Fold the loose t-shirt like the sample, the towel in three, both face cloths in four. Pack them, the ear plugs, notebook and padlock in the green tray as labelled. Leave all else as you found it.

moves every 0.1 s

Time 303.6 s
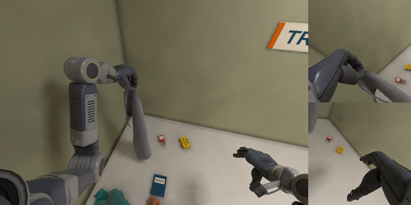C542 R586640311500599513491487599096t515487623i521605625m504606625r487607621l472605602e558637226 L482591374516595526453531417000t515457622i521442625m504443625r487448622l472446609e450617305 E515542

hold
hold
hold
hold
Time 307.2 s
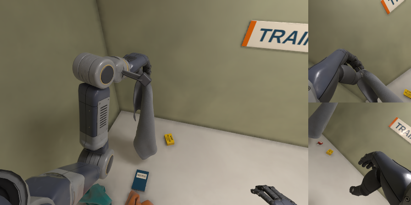C542 R592650286492587549487450586070t515505624i521589626m504589625r487590621l472592608e529632219 L496575367520588543462547421000t515457622i521441626m504443625r487447622l472446609e455615309 E515542

B500440499
B500438499
B499437498
B499437498
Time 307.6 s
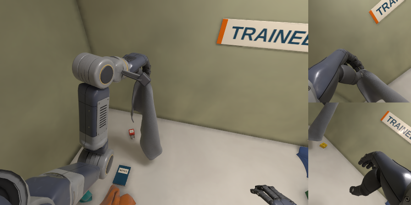C542 R592650286492587549487450586070t515505624i521589626m504589625r487590621l472592608e528632219 L495575367520588543462547421000t515457622i521441626m504443625r487447622l472446609e454615309 E515542

B500438498
B500441499
B500446499
B499451499
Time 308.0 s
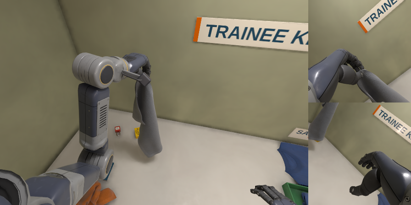C542 R591650286492587550487450585070t515505624i521589626m504589625r487590621l472592608e528632219 L495575367520588543461547421000t515457622i521441626m504443625r487447622l472446609e453615309 E515542

B499457499
B500464499
B500471499
B500479499
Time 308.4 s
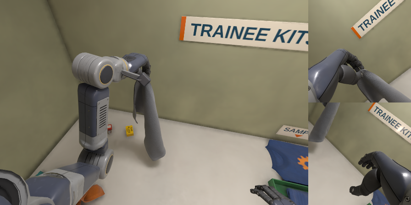C542 R591650286492587550487450585070t515505624i521589626m504589625r487590621l472592608e529632218 L495575367520588543462547421000t515457622i521441626m504443625r487447622l472446609e455615309 E515542

B500488500
B499496500
B493500500
B484500500
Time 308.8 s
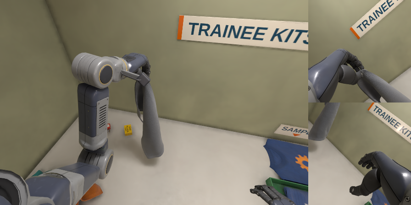C542 R591650286492587549486450586070t515505624i521589626m504589625r487590621l472592608e531632217 L495575367520588542462547420000t515457622i521441626m504443625r487447622l472446609e457615307 E515542

B475499500
B466498500
B458497500
B451496500
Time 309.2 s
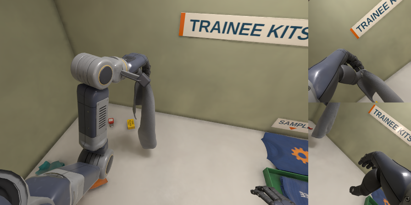C542 R592650285492587549487450586070t515505624i521589626m504589625r487590621l472592608e531632220 L495574366520588543462547421000t515457622i521441626m504443625r487447622l472446609e457615310 E515542

B445496500
B440496500
B436496500
B433495500
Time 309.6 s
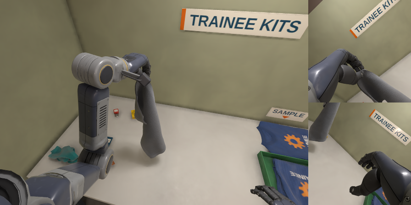C542 R592650286492587549486450586070t515505624i521589626m504589625r487590621l472592608e532632221 L495575367520588542462547421000t515457622i521441626m504443625r487447622l472446609e458615311 E515542

B432495500
B433495500
B434496500
B436496500
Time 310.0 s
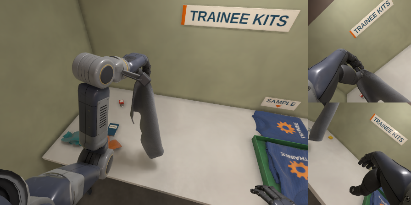C542 R592650286492587550487450585070t515505624i521589626m504589625r487590621l472592608e532632222 L495574367520588543462547421000t515457622i521441626m504443625r487447622l472446609e458615312 E515542

B440496500
B445496500
B452497500
B459497500
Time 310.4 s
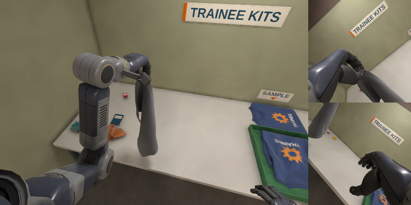C542 R592650287492586550486450585070t515505624i521589626m504589625r487590621l472592608e533633221 L496574368520588543462547421000t515457622i521441626m504443625r487447622l472446609e458615312 E515542

B467498500
B475498500
B484499500
B493499500
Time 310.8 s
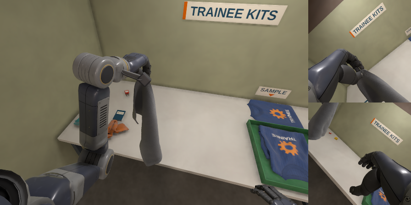C542 R592650287492586550487450585070t515505624i521589626m504589625r487590621l472592608e532632220 L495574368520588543462547421000t515457622i521441626m504443625r487447622l472446609e458615310 E515542

hold
hold
hold
hold
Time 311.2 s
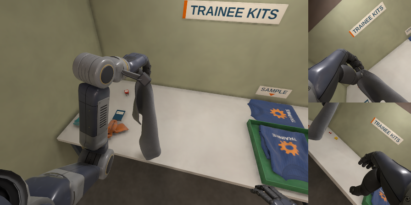C542 R592650286492587549487450586070t515505624i521589626m504589625r487590621l472592608e532632217 L495575367520588542462547420000t515457622i521441626m504443625r487447622l472446609e457615307 E515542

hold
hold
hold
hold
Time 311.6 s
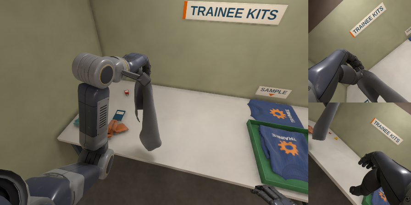C542 R592650286492587550487450585070t515505624i521589626m504589625r487590621l472592608e532632218 L495575367520588543462547421000t515457622i521441626m504443625r487447622l472446609e457615309 E515542

hold
hold
E498503
E490516
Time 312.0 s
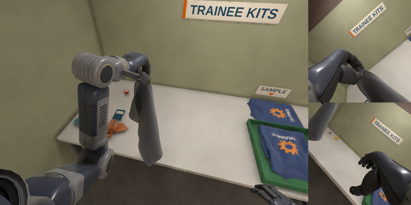C543 R592650287492587549486450585070t515505624i521589626m504589625r487590621l472592608e532632218 L495574367520588543462547420000t515457622i521441626m504443625r487447622l472446609e457614308 E515542

E481531
E478535
hold
hold
